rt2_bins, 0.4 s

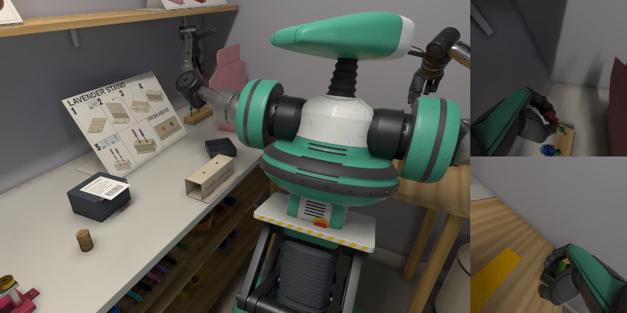R 432 -190 229, -2 1 -100, 100 1 -2, 35, tips 15 21 124, 24 72 125, 6 72 125, -10 40 66, -21 39 59. L 562 677 221, 16 -20 -97, -78 -63 0, 8, tips 15 -33 124, 24 -57 125, 6 -55 125, -10 -41 61, -22 -40 55. Base. Camera -654 -83 556, 78 39 -49, 44 -90 -2

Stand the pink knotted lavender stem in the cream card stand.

0 128 128 128 128 128 128 161 128 128 128 128 128 128 128 128 128 128 128 128 128 128 128 104 100 130 128 128 128 255 128 128 128 128 128 128 128 128 128 128 128 128 128 128 128 128 128 128
